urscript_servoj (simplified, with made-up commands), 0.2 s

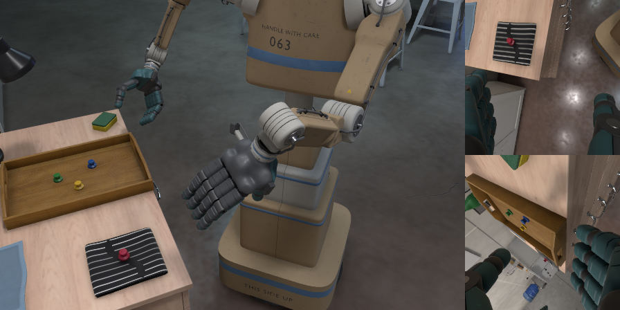R joints -64 58 87 23 40 -108, 112 -620 113, 86 3 -52, -40 67 -63, 100, tips 0 -64 180, 43 61 184, 14 61 184, -14 61 184, -43 61 184. L joints 52 -1 74 31 -109 -8, 615 -17 285, 3 -43 -90, -80 53 -28, 156, tips 0 97 180, 43 -93 183, 14 -93 183, -14 -93 183, -43 -93 183. Torso joints 470. Camera 1359 293 1035, -74 -30 -61, -37 93 0
right: servoj([-1.1132, 1.0120, 1.5165, 0.4006, 0.6968, -1.8816])
right: rq_move(92)
right: set_thumb([0.000, -0.064, 0.180])
right: set_index([0.043, 0.061, 0.184])
right: set_middle([0.014, 0.061, 0.184])
right: set_ring([-0.014, 0.061, 0.184])
right: set_little([-0.043, 0.061, 0.184])
left: servoj([0.9059, -0.0182, 1.2880, 0.5495, -1.9037, -0.1416])
left: rq_move(0)
left: set_thumb([0.000, 0.097, 0.180])
left: set_index([0.043, -0.093, 0.183])
left: set_middle([0.014, -0.093, 0.183])
left: set_ring([-0.014, -0.093, 0.183])
left: set_little([-0.043, -0.093, 0.183])
set_torso([0.470])

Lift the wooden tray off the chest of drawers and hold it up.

right: servoj([-1.1154, 0.9671, 1.5703, 0.3016, 0.5623, -2.0236])
right: rq_move(91)
right: set_thumb([0.000, -0.065, 0.180])
right: set_index([0.043, 0.062, 0.183])
right: set_middle([0.014, 0.062, 0.183])
right: set_ring([-0.014, 0.062, 0.183])
right: set_little([-0.043, 0.062, 0.183])
